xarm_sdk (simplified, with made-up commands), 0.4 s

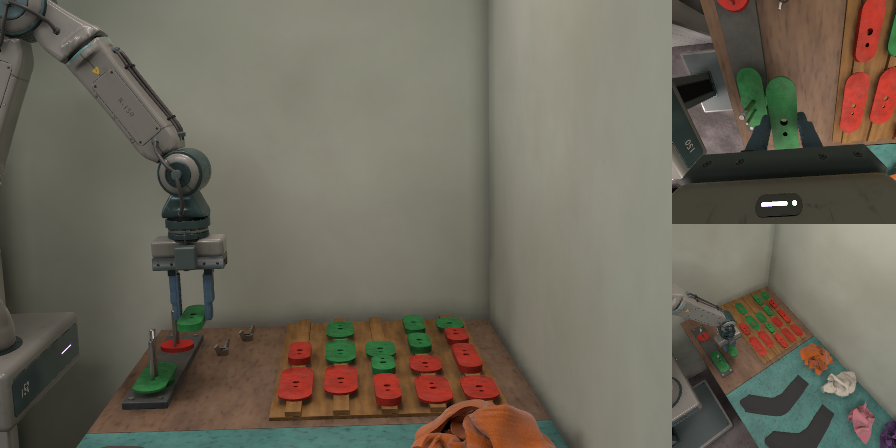R 414 26 128, 0 0 -100, 100 0 0, 38. Base. Camera 655 -1321 478, -1 99 -16, 100 0 -3
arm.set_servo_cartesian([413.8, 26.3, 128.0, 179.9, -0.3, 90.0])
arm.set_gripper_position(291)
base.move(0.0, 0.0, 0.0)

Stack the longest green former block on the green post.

arm.set_servo_cartesian([404.3, 27.4, 128.2, 179.9, -0.2, 90.1])
arm.set_gripper_position(219)
base.move(-0.2, 0.0, 0.0)
